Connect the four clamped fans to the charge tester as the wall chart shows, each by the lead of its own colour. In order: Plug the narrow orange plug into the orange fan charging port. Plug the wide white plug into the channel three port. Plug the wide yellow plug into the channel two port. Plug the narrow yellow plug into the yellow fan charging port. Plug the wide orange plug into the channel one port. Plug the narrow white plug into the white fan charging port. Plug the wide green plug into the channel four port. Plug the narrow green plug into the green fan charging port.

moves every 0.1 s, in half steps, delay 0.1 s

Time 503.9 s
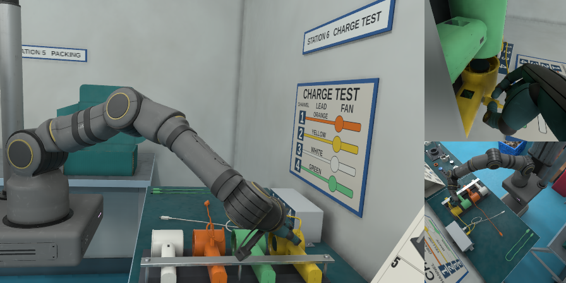C508 R550570413577562516491487599002t513529590i516549593m505538552e461510420

Ri500501500
Rt500498500i500502500
Rt500497500i500503500
Rt500496500i500503500
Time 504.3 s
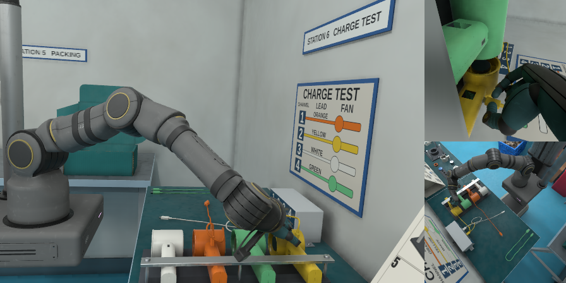C508 R550571413576563516491487599004t513527590i516551593m505538552e461510420

Rt500496500i499505499m500499504
Rt501498500m500498506
Ri499502499m500499507
Rm500500505
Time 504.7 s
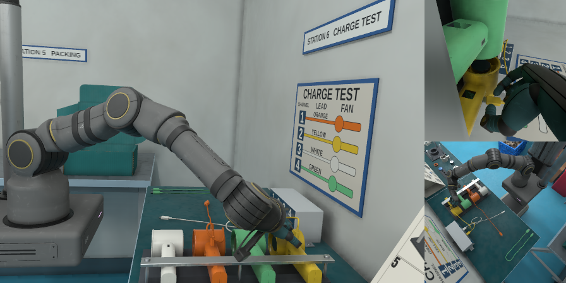C508 R550571413576563516491487599009t514524590i515555592m505536558e461510420

Rm500500504
R501498502m500500503
R503496503i500499500
R506492506
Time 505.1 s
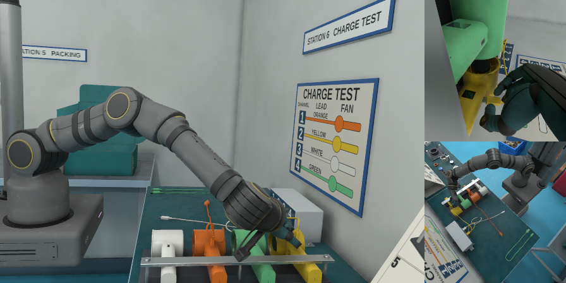C508 R550571413576563516491486599009t514524590i514555592m505536562e461510420

R508488510
R510486511
R511486513
R512488511
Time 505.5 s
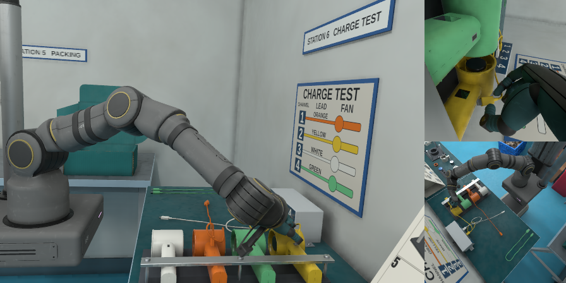C508 R551569415576563516491487599009t514524590i514555592m505536562e461509421

R510488511
R507490508
R504494505
hold
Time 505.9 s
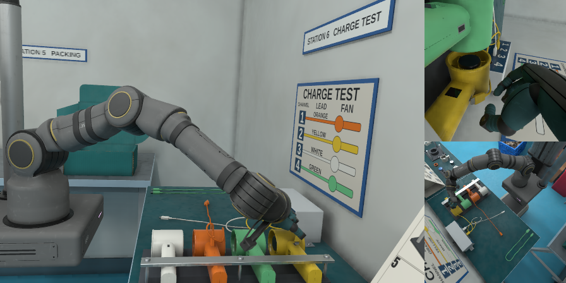C508 R553567416576563516491487599009t514524590i514554592m505536562e461509422

hold
hold
hold
Rt501504500i501495500
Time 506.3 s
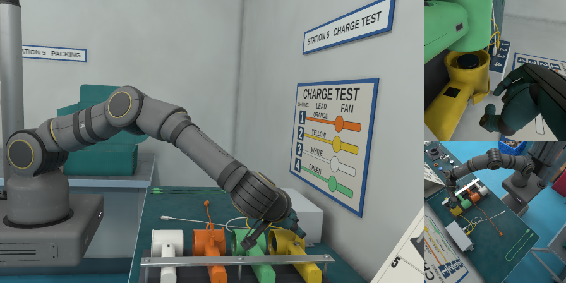C508 R553567417576563516491487599009t514524590i514554592m505536562e461509422

hold
Rt500504500i500494500
Ri501494500
R498498494i501494500
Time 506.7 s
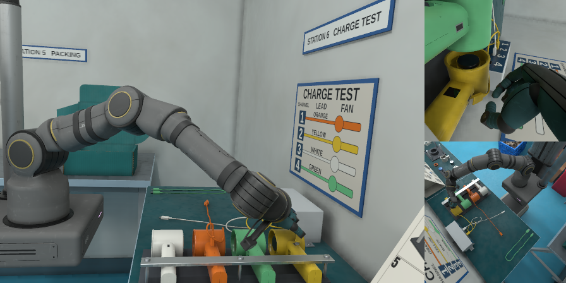C508 R553567417576563516491487599001t515528590i515548592m505536562e461509422

R494498489t500501500i501494499
R491498486t500503500
R490498484t500504500
R494502489t500504500
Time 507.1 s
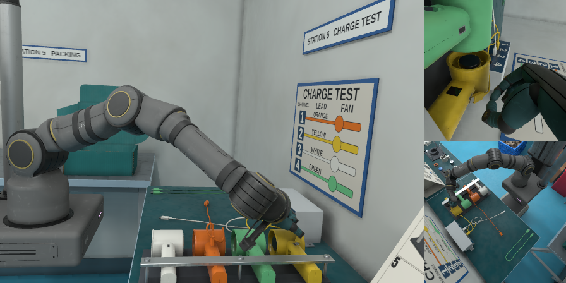C508 R552567415576563516491487599000t515530591i516543592m505536562e461509422

R495506493t500504500
R499508498t500505500
R500508500t500500499
R500508500t500502498i500497498m500500499
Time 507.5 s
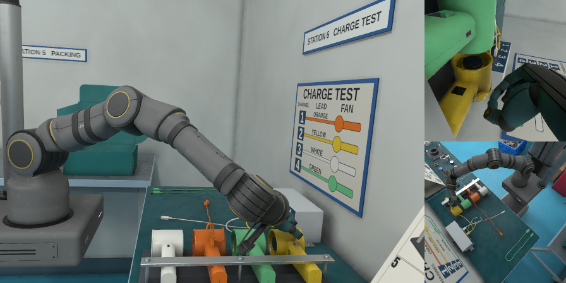C508 R551568414576563516491486599000t514534591i516543592m505536562e461509421

R500510500t501502498m500500498
R500510500m500500497
R500510500
Rm500500498
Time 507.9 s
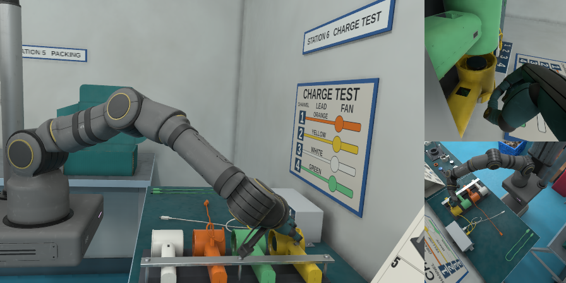C508 R551570414576562516491486599000t515533590i516542591m505536560e461510421

R500502500m500500498
R500494500
R500488500
R500488500
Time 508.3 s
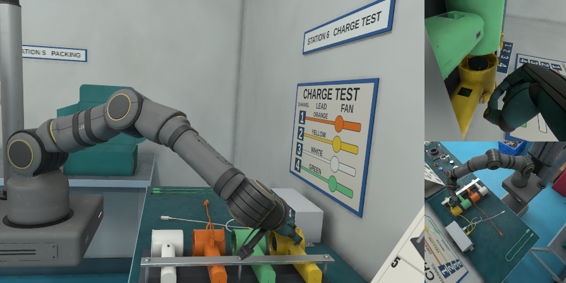C508 R551569414576563516491486599000t515533590i516542591m505536558e461510421

hold
R500496500t500501499
hold
hold
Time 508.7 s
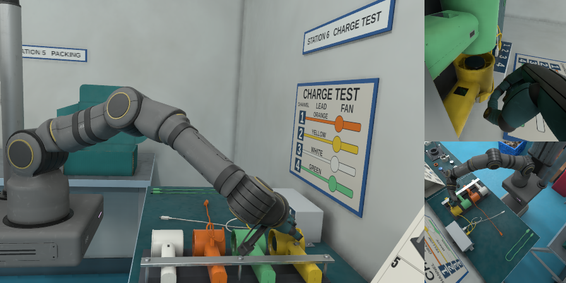C508 R551569414576563516491487599000t515533590i516542591m505536558e461510421

hold
hold
hold
hold
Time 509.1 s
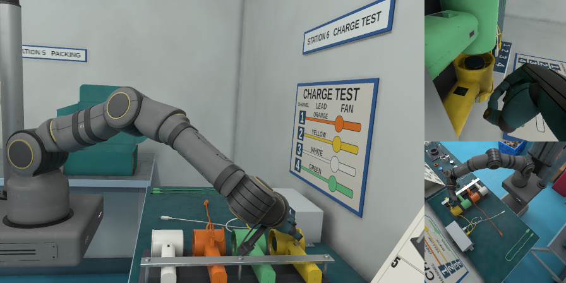C508 R551568414576563516491487599000t514533590i516542591m505536558e461510421

hold
hold
hold
hold
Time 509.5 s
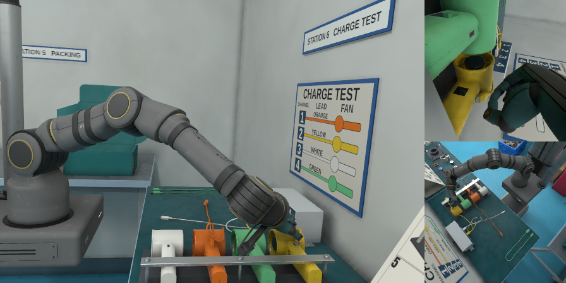C508 R551568414576563516491487599000t514533590i516542591m505536558e461510421

hold
hold
hold
hold
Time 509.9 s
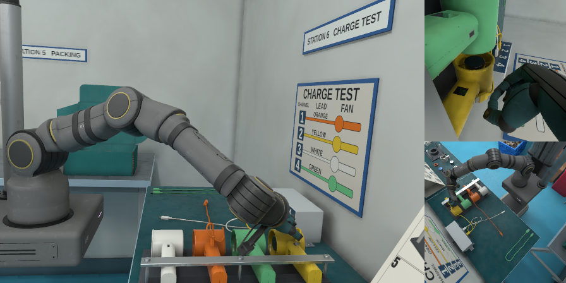C508 R551568414576563516491487599000t514533590i516542591m505536558e461510421

hold
hold
hold
hold
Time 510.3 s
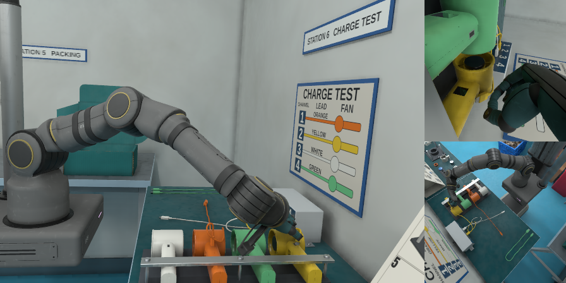C508 R551568414576563516491487599000t514533590i516542591m505536558e461510421

Ri500499499
hold
hold
hold
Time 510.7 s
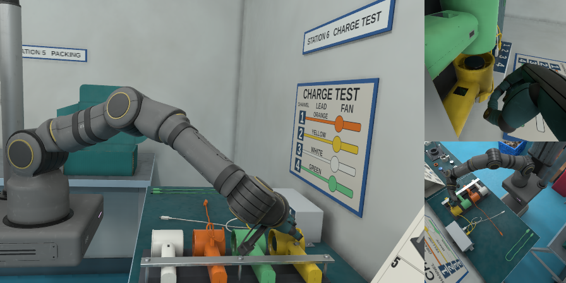C508 R551568414576563516491487599000t514533590i516542591m505536558e461510421

hold
hold
hold
hold
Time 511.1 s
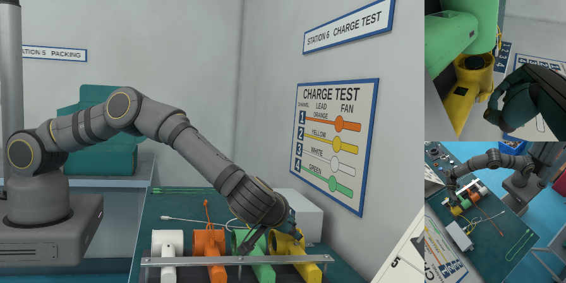C508 R551568414576563516491487599000t514533590i516542591m505536558e461510421

hold
hold
hold
hold
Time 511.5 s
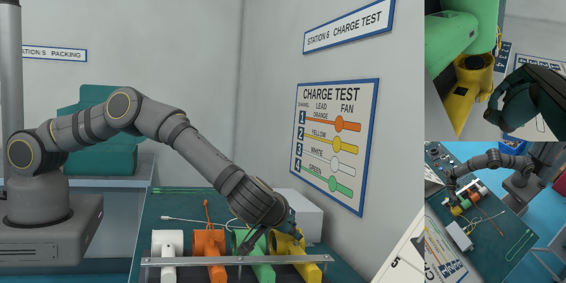C508 R551568414576563516491487599000t514533590i516542591m505536558e461510421

hold
hold
hold
hold
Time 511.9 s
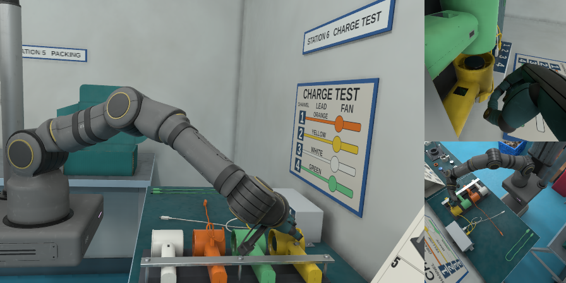C508 R551568414576563516491487599000t514533590i516542591m505536558e461510421

hold
hold
hold
hold
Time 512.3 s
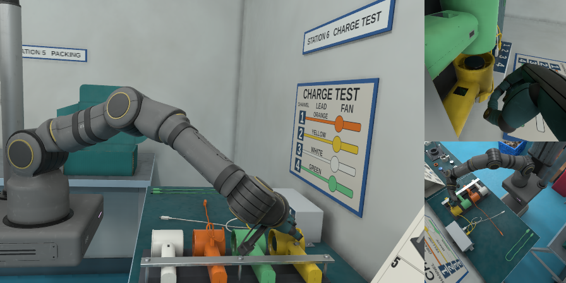C508 R551568414576563516491487599000t514533590i516542591m505536558e461510421

hold
hold
hold
hold
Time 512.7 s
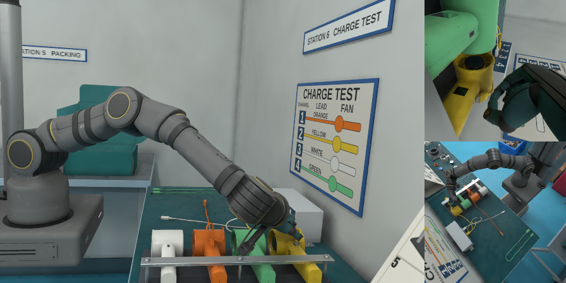C508 R551568414576563516491487599000t514533590i516542591m505536558e461510421

hold
hold
hold
hold
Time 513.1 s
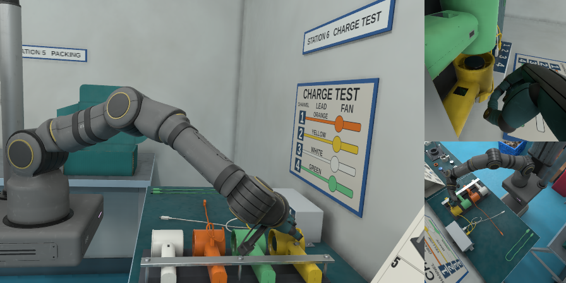C508 R551568414576563516491487599000t514533590i516542591m505536558e461510421

hold
hold
hold
Ri500498499
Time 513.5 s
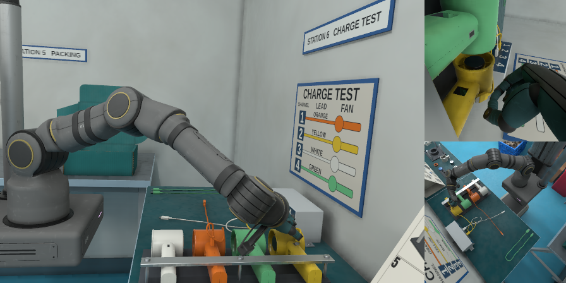C508 R551568414576563516491487599000t514533590i516542591m505536558e461510421

R500496500i500499500
R497492499t500497500i499505501m500500502
R496482499502504499500t500492502i499511501m500500504
R495472498503508503500t500491501i498512501m500500504
R498460494508522510500t500493500i499509500m500500502
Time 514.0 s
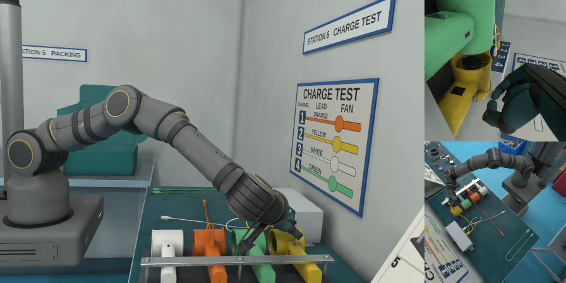C508 R551566414577563515492486599004t514527591i515551592m505536561e460507421

R503452490514538521500m500500502
R508450487519552529500m500500501
R512452487526560538500
R514458487530564543500
